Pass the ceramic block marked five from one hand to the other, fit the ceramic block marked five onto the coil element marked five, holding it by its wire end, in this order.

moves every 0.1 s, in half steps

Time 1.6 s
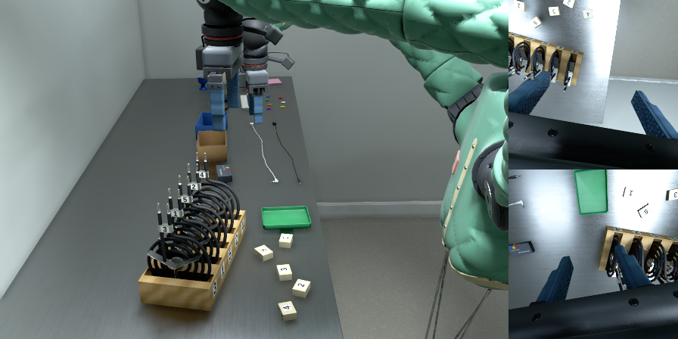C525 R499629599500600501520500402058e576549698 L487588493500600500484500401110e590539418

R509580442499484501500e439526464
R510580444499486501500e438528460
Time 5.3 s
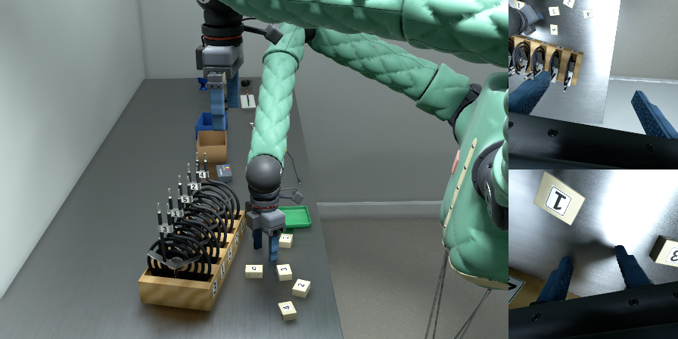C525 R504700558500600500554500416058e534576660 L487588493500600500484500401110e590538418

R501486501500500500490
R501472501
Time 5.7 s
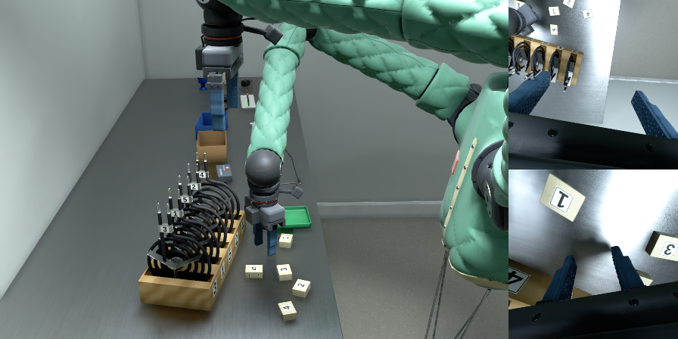C525 R503695557500600500552500415048e535574661 L487588493500600500484500401110e590538418

R492458471500524500500
R490482463500532500500
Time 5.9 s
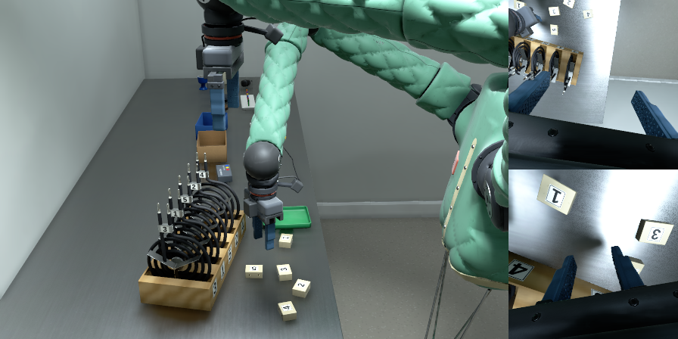C525 R502690554500600500545500411048e536571658 L487587493500600500484500401110e590538418

R487496460500536500500
R487498460500536500500e486502447
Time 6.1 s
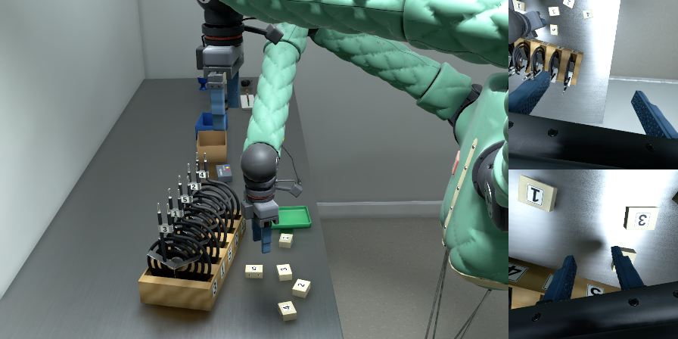C525 R501690549500600500532500405048e535570653 L487588493500600500484500401110e590538419

R487498460499536501500e488500446
R488498461499536501500e487504449
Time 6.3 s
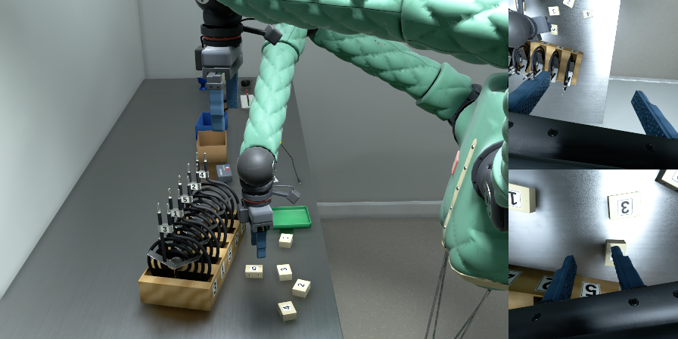C525 R499690545500600500519500402048e535569648 L487588493500600500484500401110e590538419

R490504463500534500500
R491514467500528500500
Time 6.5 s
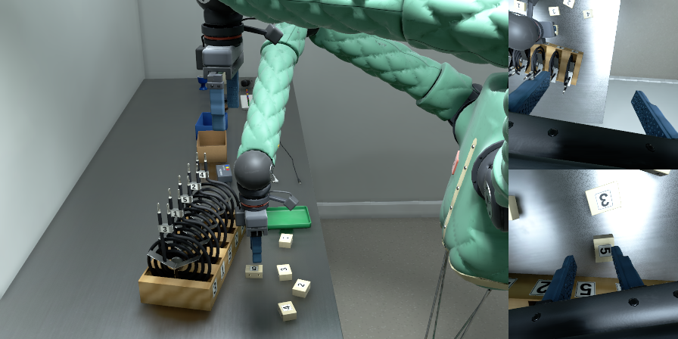C525 R498690540500600500505500400048e534569642 L487587493500600500484500401110e590538419

R495528480499518501500
R499540493499508501500
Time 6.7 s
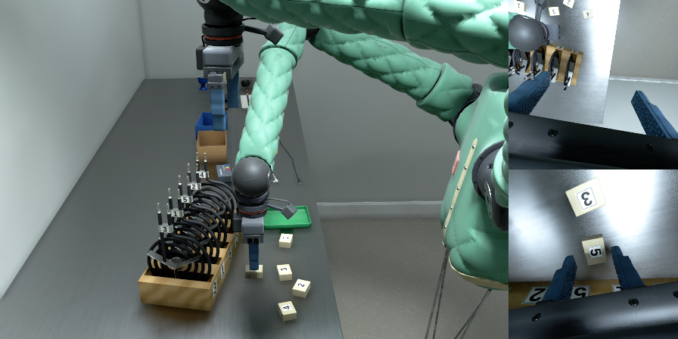C525 R497694538500600500498500400048e533570639 L487588493500600500484500401110e590538419

R501536501
R501524501e488522484
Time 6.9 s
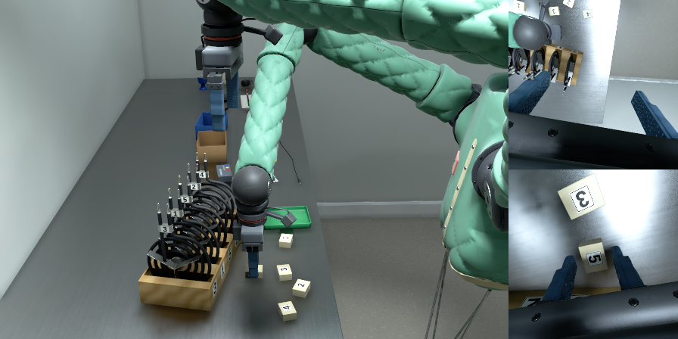C525 R497698538500600500497500400048e531573638 L487588493500600500484500401110e590538419

R503512500e491516484
Re492514491
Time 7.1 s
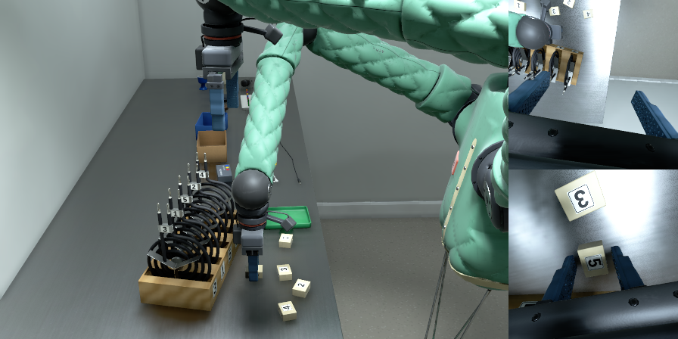C525 R497700537500600500497500400048e531573636 L487588493500600500484500401110e590538419

hold
R503498503
